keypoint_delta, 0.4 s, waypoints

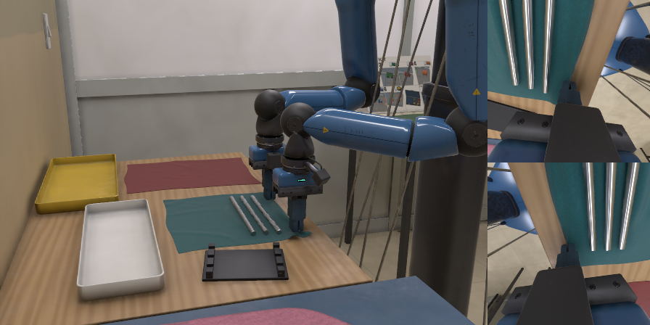R 61 421 1169, 0 100 0, -97 0 -24, 2. L 108 421 975, 0 100 0, 97 0 24, 2. Base. Camera 434, 0 28 96, 100 1 0

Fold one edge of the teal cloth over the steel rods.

R489483498505500501497500499 L490483497497500499505500501 B500500500
